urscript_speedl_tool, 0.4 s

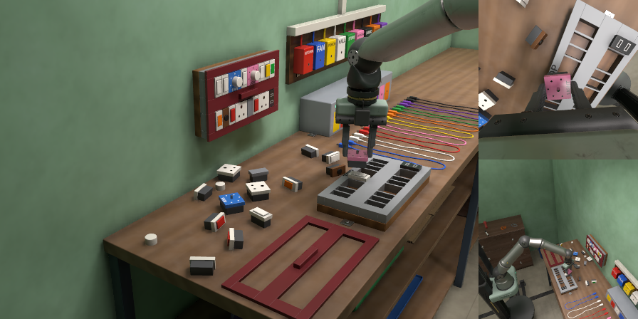R 271 444 1095, 0 100 0, 99 0 -15, 45. Base. Camera 546, 0 39 92, 100 1 0

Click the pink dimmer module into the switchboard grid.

speedl(in_tool([0.041, 0.053, 0.032, 0.00, -0.01, 1.01]), a=5)
rq_move(174)
set_base([0.000, 0.000, 0.000])
